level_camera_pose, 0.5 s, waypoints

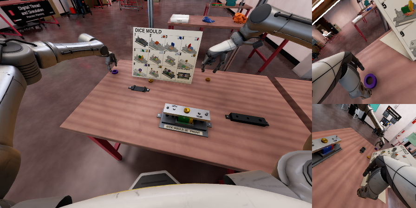R 288 314 502, 1 100 0, -98 0 18, 26, tips 14 22 134, 17 80 135, 6 47 80, -11 44 71. L -322 424 716, 0 100 0, -22 0 -98, 39, tips 12 -13 134, 16 -89 135, 7 -47 80, -11 -44 71. Base. Camera 468, 0 77 64, 100 0 0
R572578376501600500402500518026t500500500i500500500m500500500r500500500 L420606429500600500478500402039t500500500i500500500m500500500r500500500 B500500500

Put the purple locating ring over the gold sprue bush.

R572579376501600500402500518025t500501500i500499500r500500499 L420613429500600500478500402039i500501500
